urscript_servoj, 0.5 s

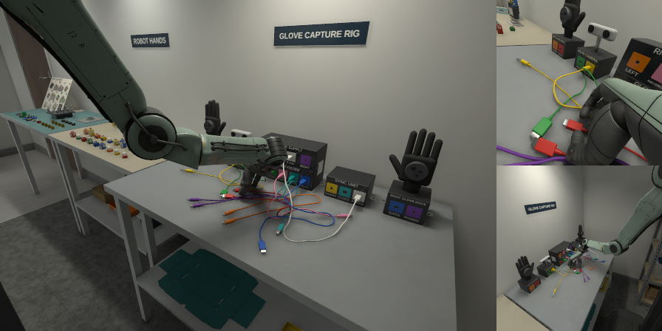R joints 26 20 60 44 -78 -58, 584 -60 9, -19 34 -92, 86 52 2, 14, tips 22 33 128, 23 80 130, 8 52 90, -13 48 79. Torso joints 744. Base. Camera -70 -559 467, 74 53 -40, 59 -81 1
servoj([0.4482, 0.3439, 1.0450, 0.7755, -1.3628, -1.0163])
rq_move(224)
set_thumb([0.022, 0.033, 0.128])
set_index([0.023, 0.080, 0.130])
set_middle([0.008, 0.052, 0.090])
set_ring([-0.013, 0.048, 0.079])
set_torso([0.744])
set_base([0.000, 0.000, 0.0000])

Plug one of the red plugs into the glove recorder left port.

servoj([0.4446, 0.3477, 1.0014, 0.7824, -1.3319, -1.0412])
set_thumb([0.023, 0.033, 0.128])
set_ring([-0.013, 0.048, 0.080])
set_base([0.000, 0.000, 0.0006])
